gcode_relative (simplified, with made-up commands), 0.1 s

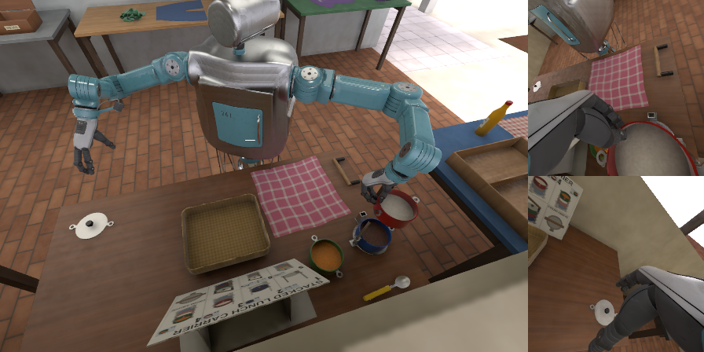R 440 -380 1076, 0 -1 -100, 100 0 0, 96, tips 15 -12 123, 21 106 124, 4 106 125. L 343 530 1037, 14 38 -91, 31 86 41, 0, tips 16 -40 124, 22 -54 125, 4 -53 125. Base. Camera 826 274 1664, -60 -14 -79, -25 97 1

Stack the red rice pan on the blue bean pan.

T2 G91 G1 X0.5 Y0.8 Z-7.0 A0.3 B0.4 C-1.2 S0.0
